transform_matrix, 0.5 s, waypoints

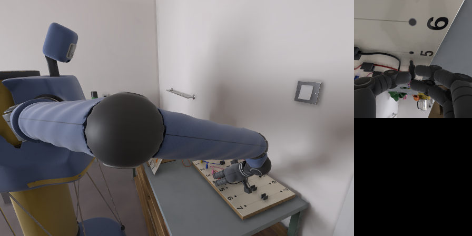R 821 -245 53, -18 68 -71, -97 -25 0, 1, tips 0 -15 159, 15 12 160, -15 5 160. Base. Camera 519 -889 566, 13 95 -29, 99 -14 -1
matrix: 0.175 -0.969 -0.176 0.821 -0.689 -0.248 0.681 -0.245 -0.703 0.002 -0.711 0.053; gripper: 0.001; thumb: 0.000 -0.015 0.159; index: 0.015 0.012 0.160; middle: -0.015 0.005 0.160
base: 0.000 0.000 0.000

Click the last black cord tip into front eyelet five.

matrix: 0.163 -0.968 -0.190 0.822 -0.621 -0.250 0.743 -0.253 -0.767 -0.003 -0.642 0.042; gripper: 0.000; thumb: 0.000 -0.013 0.158; index: 0.015 0.010 0.159; middle: -0.015 0.004 0.159
base: 0.000 0.000 0.001
